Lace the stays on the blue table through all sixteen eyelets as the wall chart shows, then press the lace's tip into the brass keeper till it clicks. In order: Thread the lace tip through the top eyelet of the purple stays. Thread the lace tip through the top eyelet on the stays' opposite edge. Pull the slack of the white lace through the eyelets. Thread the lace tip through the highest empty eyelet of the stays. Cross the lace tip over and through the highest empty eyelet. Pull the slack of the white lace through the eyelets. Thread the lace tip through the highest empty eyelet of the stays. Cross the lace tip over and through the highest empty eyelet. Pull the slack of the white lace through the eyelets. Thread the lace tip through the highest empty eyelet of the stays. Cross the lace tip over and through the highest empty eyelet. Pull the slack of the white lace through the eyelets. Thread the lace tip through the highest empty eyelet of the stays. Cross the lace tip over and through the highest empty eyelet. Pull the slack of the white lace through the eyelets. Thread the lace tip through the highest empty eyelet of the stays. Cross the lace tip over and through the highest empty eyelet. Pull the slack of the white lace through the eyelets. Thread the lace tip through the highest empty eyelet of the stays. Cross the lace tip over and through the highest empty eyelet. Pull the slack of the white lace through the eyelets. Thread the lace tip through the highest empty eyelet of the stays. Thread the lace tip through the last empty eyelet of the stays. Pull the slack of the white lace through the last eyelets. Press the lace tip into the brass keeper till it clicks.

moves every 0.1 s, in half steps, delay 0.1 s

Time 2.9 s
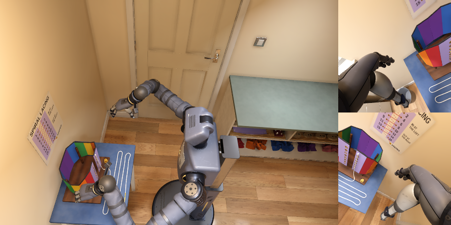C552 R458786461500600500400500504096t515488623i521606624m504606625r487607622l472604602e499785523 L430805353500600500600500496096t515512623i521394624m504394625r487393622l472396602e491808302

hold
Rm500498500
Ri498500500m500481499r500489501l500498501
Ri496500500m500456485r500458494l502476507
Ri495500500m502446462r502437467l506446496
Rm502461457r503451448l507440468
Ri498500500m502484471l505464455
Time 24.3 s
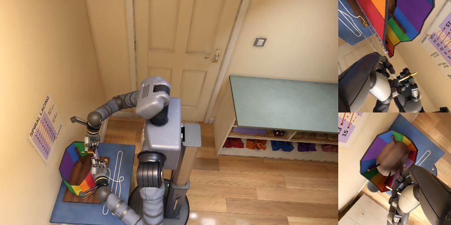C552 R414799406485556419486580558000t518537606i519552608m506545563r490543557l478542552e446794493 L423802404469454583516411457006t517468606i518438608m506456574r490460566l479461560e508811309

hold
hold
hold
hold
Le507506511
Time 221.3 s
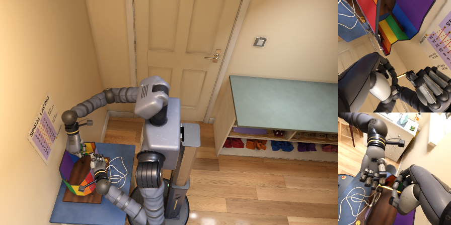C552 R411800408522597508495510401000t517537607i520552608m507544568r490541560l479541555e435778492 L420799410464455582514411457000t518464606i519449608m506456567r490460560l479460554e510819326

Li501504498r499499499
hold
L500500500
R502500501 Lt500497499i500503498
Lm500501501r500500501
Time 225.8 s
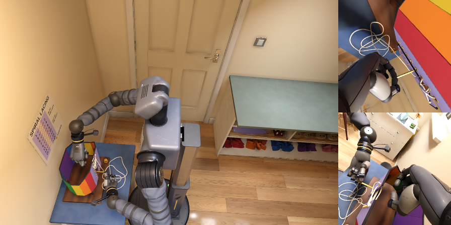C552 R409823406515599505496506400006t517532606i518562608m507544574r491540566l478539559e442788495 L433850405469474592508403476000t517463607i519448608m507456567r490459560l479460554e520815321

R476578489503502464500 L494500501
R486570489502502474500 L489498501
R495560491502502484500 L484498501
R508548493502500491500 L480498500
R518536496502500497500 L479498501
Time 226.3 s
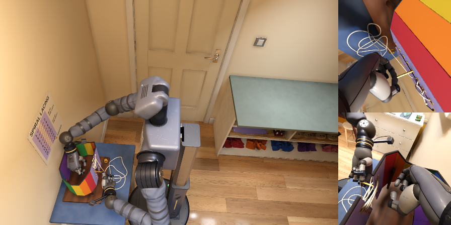C552 R406842403540592507496509400006t517532606i518562608m507544574r491540566l478539559e440792480 L430850405469474592508403476000t517463607i519448608m507456567r490459560l479460554e518816321

R525524497 L473496502
R530516498503500502500 L473496502
R527514498 L472496501
R520514500 L474498500
R516514502 L484498501
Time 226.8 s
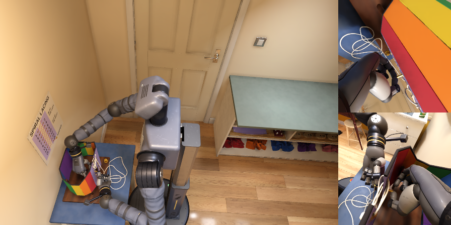C552 R412847403540591509497511401006t517532606i518562608m507544574r491540566l478539559e443796481 L423849405469474592508403475000t517463607i519448608m507456567r490459560l479460554e512818322

R514514501
hold
R504502501
R500500500
Rt500505500i501495500
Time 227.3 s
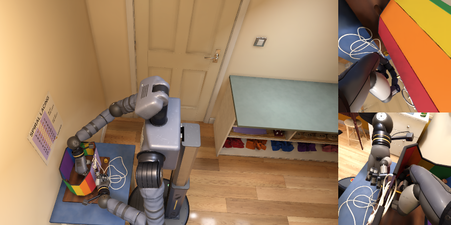C552 R415850403540591509497511401006t517532606i518562608m507544574r491540566l478539559e445797482 L421849405469474592508403475000t517463607i519448608m507456567r490459560l479460554e510818323

hold
Ri501494500
Ri500494500
Rt500501500i500495500
Rt500501500i500496499
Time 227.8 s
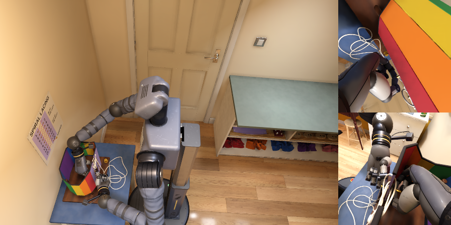C552 R415850403540591509497511401000t517537606i519554609m507544574r491540566l478539559e445797482 L421849405469474592508403476000t517463606i519448608m507456567r490459560l479460554e510818323

Rt500499500i500498499
Rt501500498i501497498m500500498r500500498l501500499
Rm500500497r500500497l501500497
Rt500503499m500500497
Ri500498499m500500497r500500497l500500498
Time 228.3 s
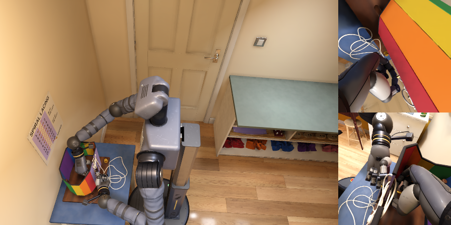C552 R415850403540591509497511401000t518536605i520552608m507544571r491540564l479539557e445797482 L421849405469474592508403476000t517463607i519448608m507456567r490459560l479460554e510818323

Rm500500497l500501498
Rr499501498
Rm500500498l500501498 Lt500499499i500502499
Rr500501498 Lt500501500i500501500
Rr500501499 Lt500502500i500499500
Lt500503500i500497500
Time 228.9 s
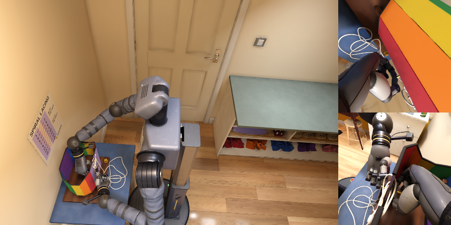C552 R415850403540591509497511401000t518537606i519552608m507544567r490541560l479541554e445797482 L421849405469474592508403475000t517463606i519448608m507456567r490459560l479460554e510818323

Lt500504500i499495500
Lt500506500i499490500m500500502r500500502l500500501
Rm499500501l500500501 Lt500502500i499492500m500501503l500501502
Lm500501504r500500503l500502503
Lm500500504l501501503
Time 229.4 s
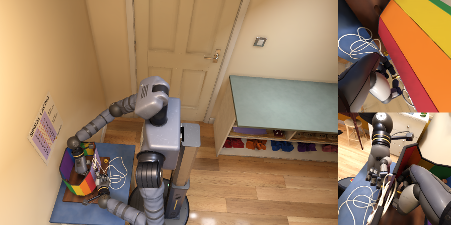C552 R415850403540591509497511401000t518537606i519552608m507544567r490541560l478541554e445797482 L421849405469474592508403475007t517469606i518439608m507456569r490459561l478460556e510818323

Lm500500504r500500502
R492498501501500498500 L502500491r500500502l500500502
R474498500501500493500 L504500478
R463496499 L509496472r500501501l500500501
R460494499497500500500e482482484 L515486471r500501501
